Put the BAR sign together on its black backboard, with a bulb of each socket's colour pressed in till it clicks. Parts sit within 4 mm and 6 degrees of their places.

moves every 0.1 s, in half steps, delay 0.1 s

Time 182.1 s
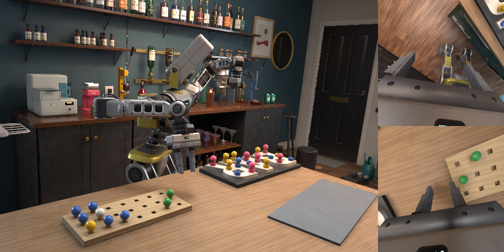C512 R504598503518594472414500448037e427551539 L568555693500600500469500405110e536513757

R433500412496530500500
R431500413498530500500e494502504
R431498415498528500500e496506502
R431498415496528500500
R429500417496530500500
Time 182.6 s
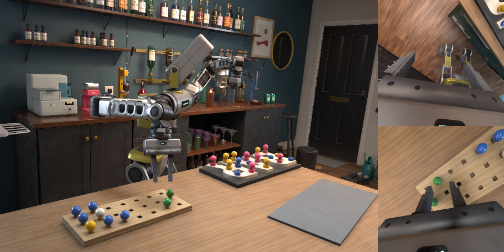C512 R485598479509594467404500473037e423551542 L568555693500600500469500405110e536513757

R429500419496530500500
R433502422496532500500
R439506430496532500500
R450516442498522500500
R460526455e514512491
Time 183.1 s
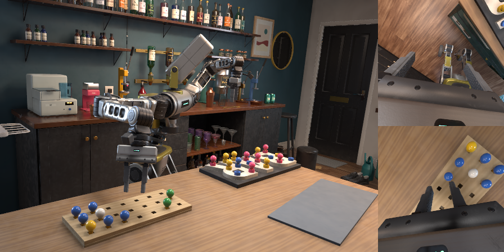C512 R467599458499593463400500501037e427550539 L568555693500600500469500405110e536513757

R479530475498502500500
R494526490
R502516500
R502506502500500500500
R500500500
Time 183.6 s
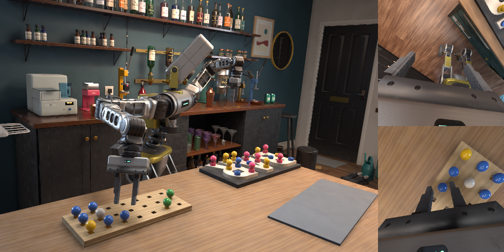C512 R463605454498593462400500503037e429552538 L568555693500600500469500405110e536513757

hold
R500502500
R500514500
R500526500
R500538500
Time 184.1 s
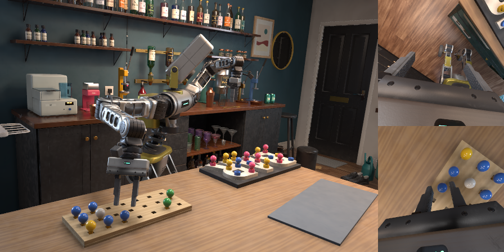C512 R463607454498593462400500504037e429552538 L568555693500600500469500405110e536513757

R500542500
R500534500
R500522500
hold
hold
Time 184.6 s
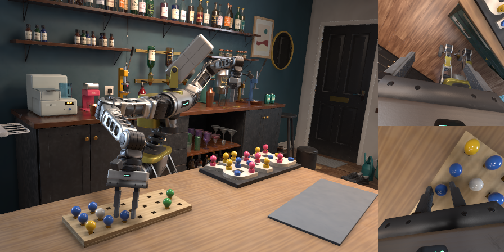C512 R463615454498593462400500504037e430552537 L568555693500600500469500405110e536513757

R500500500500500500479
hold
hold
hold
R500498500
R500486500
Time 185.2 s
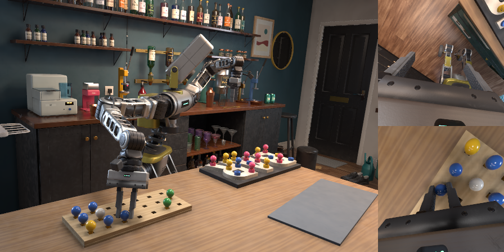C512 R463615454498593462400500504025e430553537 L568555693500600500469500405110e536513757

R500470500
R500448502
R506432508e494500502
R525430527
R544438546500498500500
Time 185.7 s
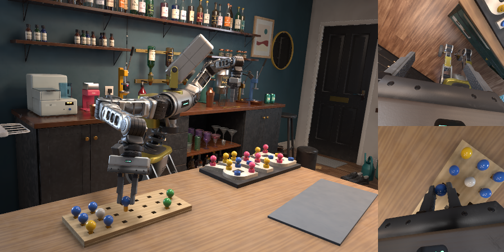C512 R464603455499593462400500504025e429552538 L568555693500600500469500405110e536513757

R552458554500484500500
R558480558500470500500
R565494566502468500500
R573498573502472500500e494502504
R577500577500474500500e496506502
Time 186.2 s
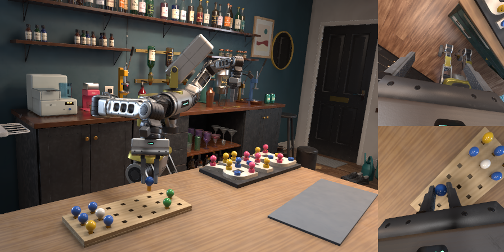C512 R480595471506593463401499484025e425550541 L568555693500600500469500405110e536513757

R577500577500474498500
R575502577502474498500
R577502579502474500500
R577502579502474500500
R577500577500474500500
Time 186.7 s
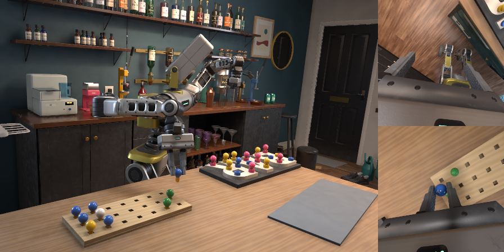C512 R501595493515593465408500460025e426551540 L568555693500600500469500405110e536513757

R575500577500474500500
R575500579500476500500
R575500579502476500500
R577500579502474500500
R577500579500474500500
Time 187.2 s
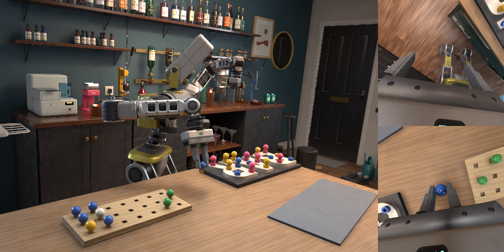C512 R522595514522593470420500440025e436552534 L568555693500600500469500405110e536513757

R575500577500474500500
R575500579500474500500
R575502579502474500500
R575502579500474498500e588516487
R573502575500472498500e586510493
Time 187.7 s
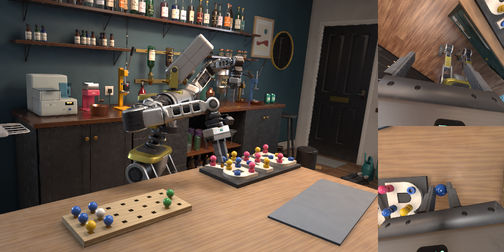C512 R542595536529593477437500422025e457558527 L568555693500600500469500405110e536513757

R565504568500472500500
R554510558500476500500
R544524546502486500500
R533536537
R519536519
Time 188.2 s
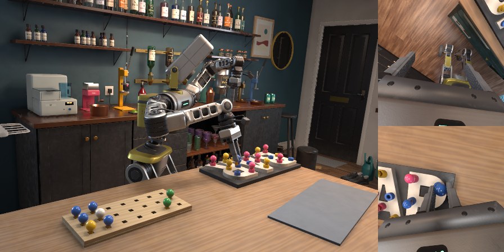C512 R557599552533593483454500411025e477561527 L568555693500600500469500405110e536513757

R506528506500500498500
R500514500
hold
R500500500
hold
R500502500
R500506498
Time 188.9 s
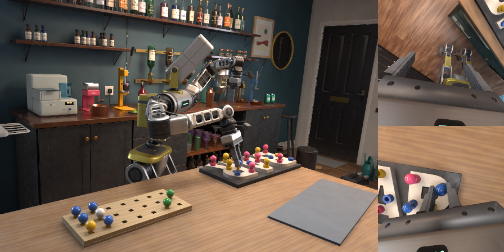C512 R559604554533593483454500411025e479564527 L568555693500600500469500405110e536513757

R500510498
R500514498
R500516500
R500518500
R500522498
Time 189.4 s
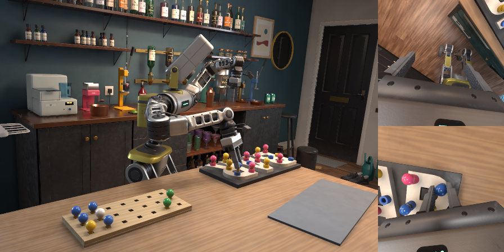C512 R559606554533593483454500411025e479564527 L568555693500600500469500405110e536513757

R500524500
R500534500
R500544498
R500548498
R500532498
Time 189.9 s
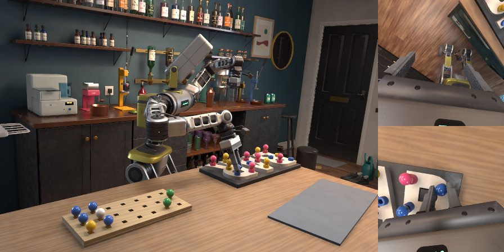C512 R559609554536591482454500411025e478565527 L568555694500600500469500405110e536513757

R500516498
R500512498
hold
R502510498
hold
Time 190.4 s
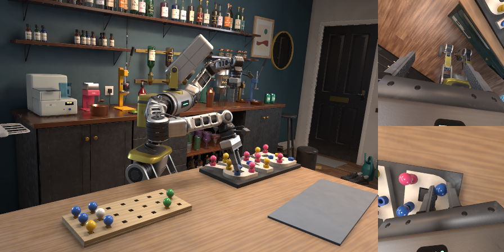C512 R559609554535592483454501411025e478566527 L568555693500600500469500405110e536513757

hold
R502506498
R502502498
hold
R502502498498500502512
hold
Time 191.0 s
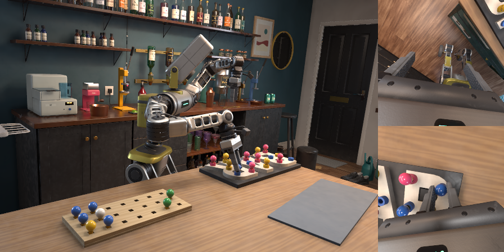C512 R559609554534593483454501411025e478565527 L568555693500600500469500405110e536513757

hold
hold
R500496502
R500482500
R496464498
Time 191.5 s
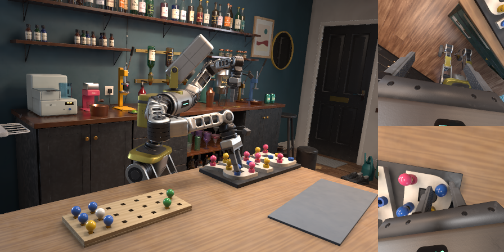C512 R559608553533593482454499411037e479565528 L568555693500600500469500405110e536513757

R479454485
R459454472500502500500
R442468458500514500500
R432484449500528500500
R424494441500532500500
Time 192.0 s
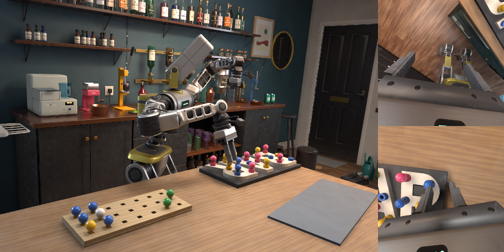C512 R549598546532593480447500415037e470561526 L568555693500600500469500405110e536513757

R416498437502530500500
R411500435500530500500
R411500435500528500500
R411500435500526502500
R411500433500528502500e415480537
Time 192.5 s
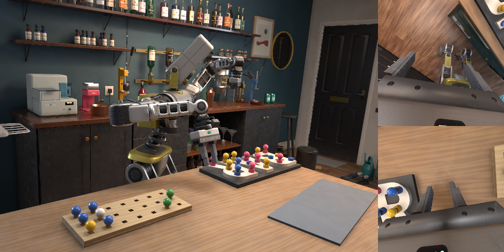C512 R526597529526593472426500433037e444555530 L568555693500600500469500405110e536513757

R411500433500528500500e422484543
R411500435500528500500e428484545
R412502437500528502500e440486542
R413500435500528500500e448488542
R411500435500526500500e454490542
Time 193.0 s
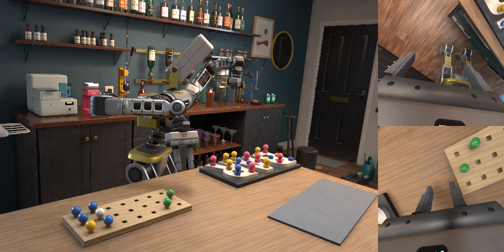C512 R502598511517593467411500455037e423550542 L568555693500600500469500405110e536513757

R409500435498528500500e459492540
R411500435498528500500e465494535
R411500435500528502500e475496527
R411498435500528502500e483496521
R412500437500526500500e485498519
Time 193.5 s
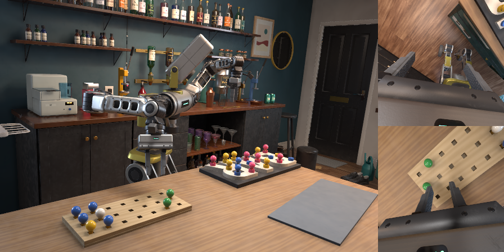C512 R478598494508593463402500479037e413548552 L568555693500600500469500405110e536513757

R412500437500526500500e490496512
R411498435498528500500e494502506
R411500435498528502500
R412500439500528500500
R422502445500532500500
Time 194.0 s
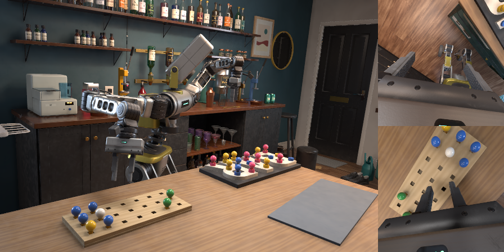C512 R453597476498593463400500505037e411548555 L568555693500600500469500405110e536513757

R432508453498532502500
R444518460498520502500
R455526466
R473528479500500500500
R492526492e500516498
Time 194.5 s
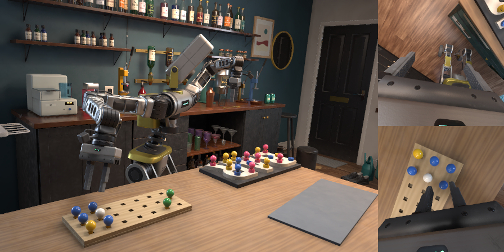C512 R437602465491593463403500523037e413548551 L568555693500600500469500405110e536513757

R500516500e498512500
hold
hold
hold
R502512500
R502528500
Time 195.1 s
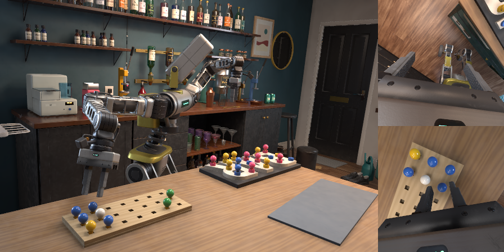C512 R437605464491593463403500522037e413550551 L568555693500600500469500405110e536513757

R502540500
R500542500
R500532500
R500522500
hold
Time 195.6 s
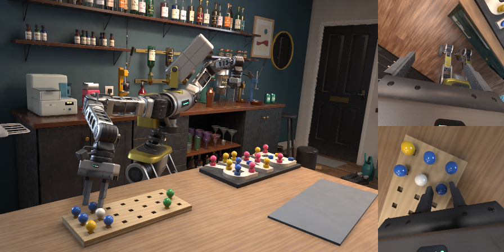C512 R437614464491593463403500522037e414552550 L568555693500600500469500405110e536513757

hold
R500500500
R500500500500500500479
hold
hold
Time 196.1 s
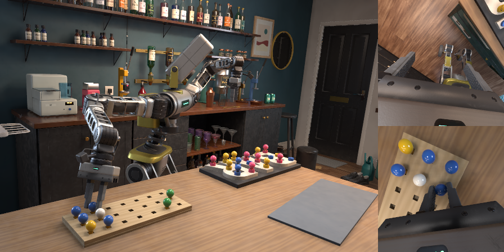C512 R437615464491593463403500522025e414552550 L568555693500600500469500405110e536513757

hold
R500492500
R500478500
R500460502
R502440504e494492508
R516430511500498500500
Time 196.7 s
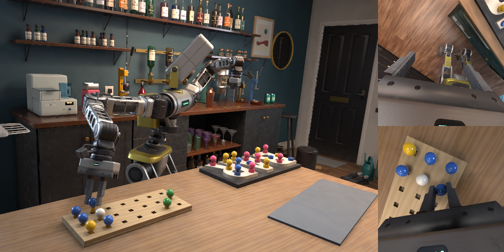C512 R437609465491593463403500522024e413550551 L568555693500600500469500405110e536513757

R539432527500494500500
R560446540500484500500
R574468549500474500500
R584486557500468500500e492504508
R588496561502470500500
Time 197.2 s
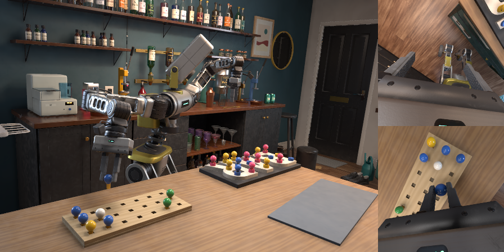C512 R449595473496592462401500511024e412547554 L568555693500600500469500405110e536513757

R590500561502472498500
R590502563502472498500
R589502565500470500500
R589500565500470500500
R589500565500472500500e519508477
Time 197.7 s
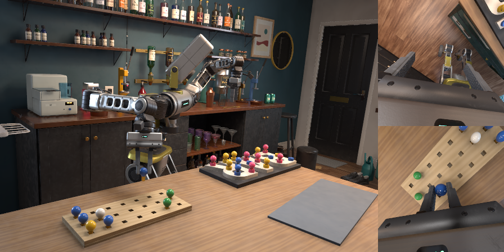C512 R473595490506593463401500483024e412547553 L568555693500600500469500405110e536513757

R587502567502472500500e523512473
R587500569502472498500e527508471
R585500571500472500500e533508467
R585500569500472500500
R585500569502470500500
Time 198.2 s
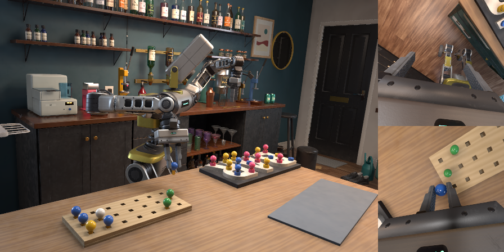C512 R499595510516592466411499455024e421549544 L568555693500600500469500405110e536513757

R583502573502470500500
R583502575500472500500
R583500573500472500500
R581500573500472498500
R579500575500472498500
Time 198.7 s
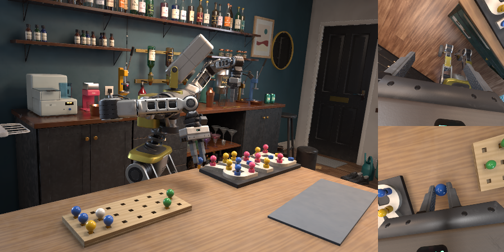C512 R520595528524593471424499435024e436552534 L568555693500600500469500405110e536513757

R579500577500472500500
R579500577500472500500
R577500577500472500500
R575500579502472500500e608518494
R575500581502470500500e608512504
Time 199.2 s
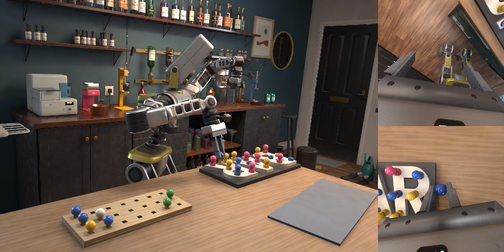C512 R541595549531593478444499417024e463560527 L568555693500600500469500405110e536513757

R575500581500470498500e602510510
R573500581500472498500e601514518
R573500581500472500500e601512526
R571502583500472500500
R567502580500470498500
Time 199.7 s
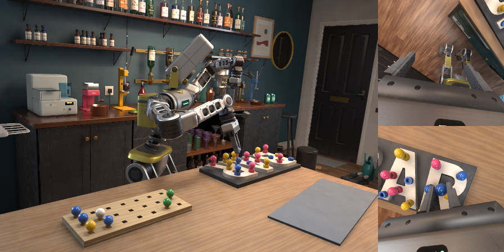C512 R562595571535593488468499405024e492563530 L568555693500600500469500405110e536513757

R561506572500468498500
R550516560502474500500
R540530549502486500500
R527536531
R513534514
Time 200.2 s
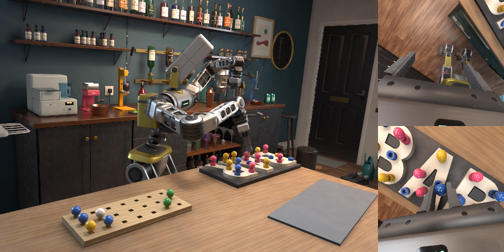C512 R577599590537593497491500400024e510566540 L568555693500600500469500405110e536513757

R502524502
hold
hold
hold
R498506500
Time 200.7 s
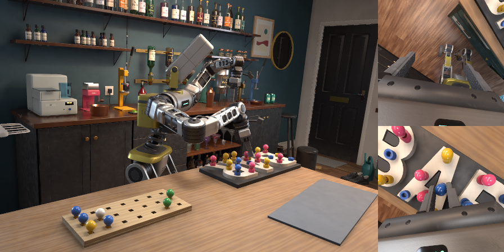C512 R578604591537593497491500400024e511568541 L568555693500600500469500405110e536513757

R496512500
R498516500
R500516500
R500518500
R498520500
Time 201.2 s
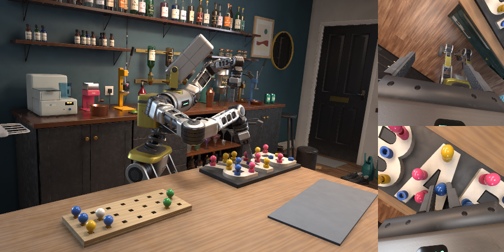C512 R578607591537593497491500400024e510570540 L568555693500600500469500405110e536513757

R500526500
R500536500
R498546500
R496552498
R496534500
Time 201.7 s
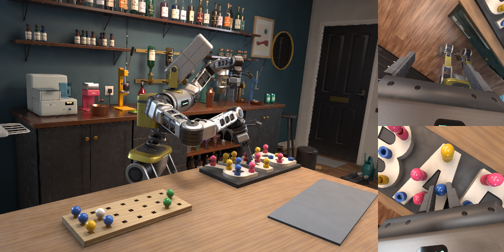C512 R578609591541591496491500400025e509571540 L568555693500600500469500405110e536513757

R496516500
R498512500
hold
hold
hold
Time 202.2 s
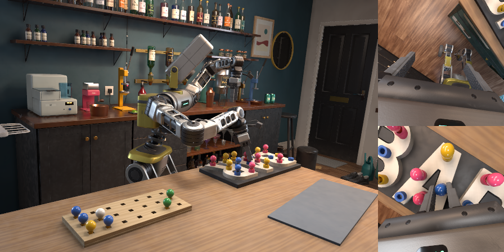C512 R578609591539592497491500400024e510571540 L568555693500600500469500405110e536513757

R498506500
R498504500
R498502500
R498502500500500502512
hold
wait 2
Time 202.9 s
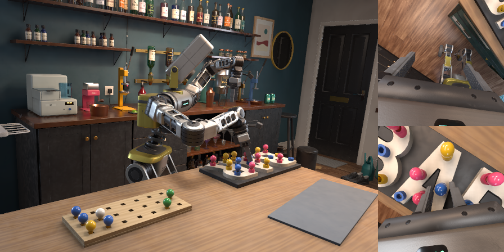C512 R578609591537593497491500400036e510571540 L568555693500600500469500405110e536513757

R500496500
R500480500
R498464496
R483456481
R466454459498502500500
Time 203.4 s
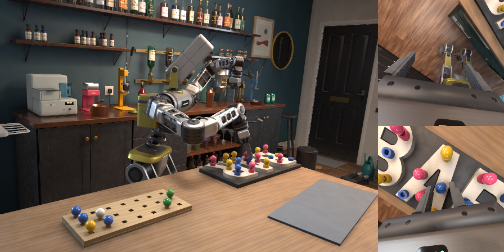C512 R577604591537593497491500400036e510569540 L569555693500600500469500405110e536513757

R454466442498514498500
R445484432498528496500e435484464
R437496424498532496500e416486461
R431498419498530496500
R429500415498528498500
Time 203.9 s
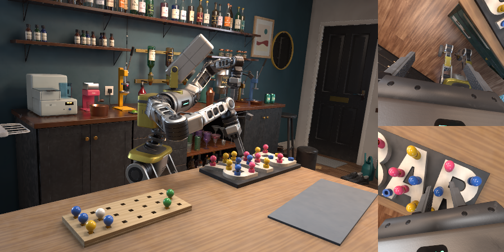C512 R563598573539591488472499404036e494565531 L569555693500600500469500405110e536513757

R429500413498526498500
R429500415498526498500
R429500415498526498500
R429500415498526496500
R429500413498528496500
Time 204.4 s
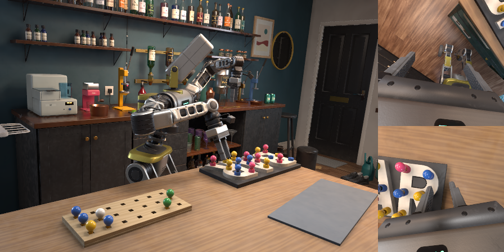C512 R543598550537590477449499414036e465560526 L568555693500600500469500405110e536513757

R429498415498528498500
R429500415498526498500e403474530
R427500415498526496500
R427498413498526496500
R427500415498526498500
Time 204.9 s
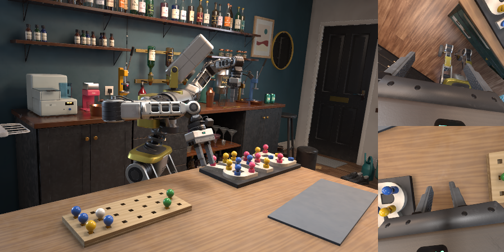C512 R523597526533588466429500429036e436552534 L568555693500600500469500405110e536513757

R429500415498528498500
R427500415496528498500e453488536
R427498415496526498500e463494531
R427498415496526500500
R427500415496526500500
